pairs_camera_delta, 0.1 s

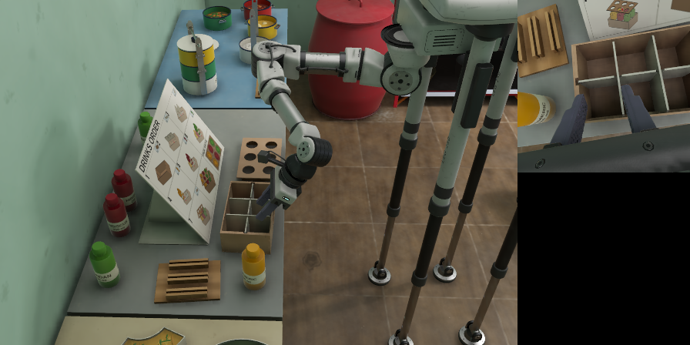R 7 92 1343, -55 63 55, 2 -65 76, 43. Base. Camera 1065, -3 -76 -65

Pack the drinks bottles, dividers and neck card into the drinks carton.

position x=+1 y=+5 z=-39 rotation rx=-0.2 ry=-5.6 rz=-4.8 grip=+16 | base forward=+0 left=+0 turn_left=+0.0
